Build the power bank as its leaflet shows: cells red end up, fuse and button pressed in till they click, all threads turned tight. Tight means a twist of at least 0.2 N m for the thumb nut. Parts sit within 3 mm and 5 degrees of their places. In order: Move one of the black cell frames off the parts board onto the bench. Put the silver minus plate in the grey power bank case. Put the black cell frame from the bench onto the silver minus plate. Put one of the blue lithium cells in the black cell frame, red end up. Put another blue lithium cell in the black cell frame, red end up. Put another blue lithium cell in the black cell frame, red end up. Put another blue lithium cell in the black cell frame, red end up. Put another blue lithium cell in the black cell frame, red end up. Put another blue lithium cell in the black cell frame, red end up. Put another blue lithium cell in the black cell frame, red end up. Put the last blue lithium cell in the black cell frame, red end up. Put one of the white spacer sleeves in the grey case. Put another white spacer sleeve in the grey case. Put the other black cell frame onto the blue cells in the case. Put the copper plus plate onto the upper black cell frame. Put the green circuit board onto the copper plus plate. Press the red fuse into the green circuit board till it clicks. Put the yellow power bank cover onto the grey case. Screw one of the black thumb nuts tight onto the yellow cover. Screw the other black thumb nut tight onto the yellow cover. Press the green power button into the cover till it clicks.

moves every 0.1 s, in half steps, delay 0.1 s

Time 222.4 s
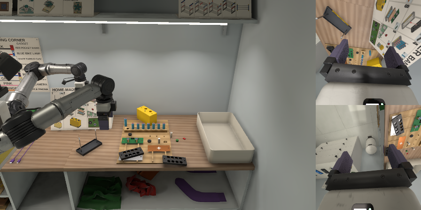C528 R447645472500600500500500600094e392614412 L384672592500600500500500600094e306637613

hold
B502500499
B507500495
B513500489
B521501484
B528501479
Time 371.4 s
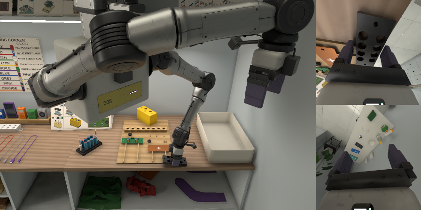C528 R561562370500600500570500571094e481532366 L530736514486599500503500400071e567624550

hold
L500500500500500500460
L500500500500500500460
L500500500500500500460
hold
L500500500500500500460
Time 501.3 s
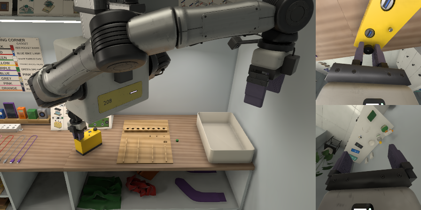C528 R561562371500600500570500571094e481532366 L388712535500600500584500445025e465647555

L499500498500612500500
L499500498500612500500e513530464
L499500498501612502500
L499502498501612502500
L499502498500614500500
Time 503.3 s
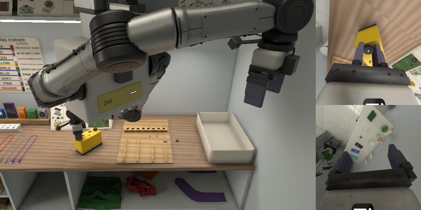C528 R561562371500600500570500571094e481532366 L388713535500600500471500596025e470663531

hold
L502502499500500500510
L500502500500500500507
hold
hold
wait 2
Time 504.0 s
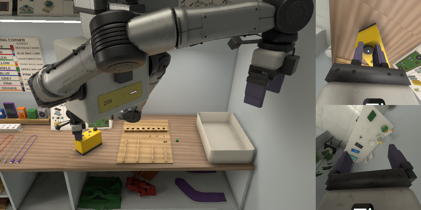C528 R561562371500600500570500571094e481532366 L388713535500600500473500596032e470663531

L500498500500496500500
L500498500500464500500
L500500500500420500500
L499500503500394500500
L499500503500388500500
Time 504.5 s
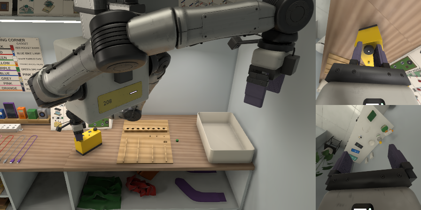C528 R561562371500600500570500571094e481532366 L388713535500600500439500579032e470660537

L500500500500388500500
L500500500500388500500
L500498500500388500500
L500498500499388498500
L500500500499388498500
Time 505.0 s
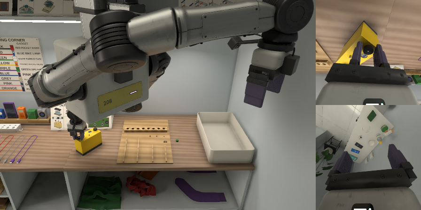C528 R561562371500600500570500571094e481532366 L388713535500600501401500490032e468653549

L500500500498386501500
L500500500498386501500
L500500500500388500500e488474524
L497500499500388500500
L500500500499388498500
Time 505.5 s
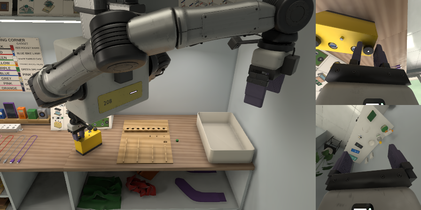C528 R561562371500600500570500571094e481532366 L388713535500600500457500410032e464646557

L501498502500388500500
L500498500500388500500
L500500500500388500500e484474517
L500500500500388500500
L500500500500386500500
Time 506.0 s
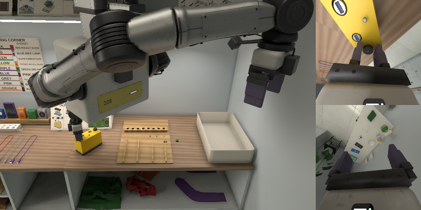C528 R561562371500600500570500571094e481532366 L388713535500600500555500416032e460638562

L500498500500386500500
L500498500500388500500e485478510
L500500500500388500500e496496502
L500502500500388500500e501504497
L500500500500388500500e502502499
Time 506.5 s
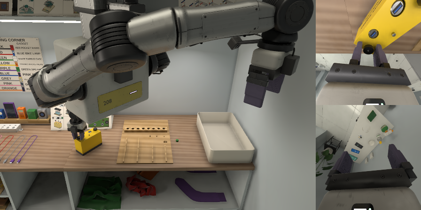C528 R561562371500600500570500571094e481532366 L388713535500600500600500504032e457634564

L500500500500388500500e498498501
L500500500500386500500e498500501
L500500500500386500500e498498501
L500500500500386500500e500498500
L500500500500388500500
